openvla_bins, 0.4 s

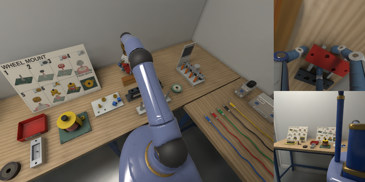R -63 -165 917, 0 59 81, -44 -73 53, 69, tips 0 -43 146, 37 21 147, -37 22 146. Base. Head -14 54. Camera 667, 0 -59 -81

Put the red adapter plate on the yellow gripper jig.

128 128 128 128 128 128 100 128 132 128 124 126 128 132 126 128 128 128 128 128 128
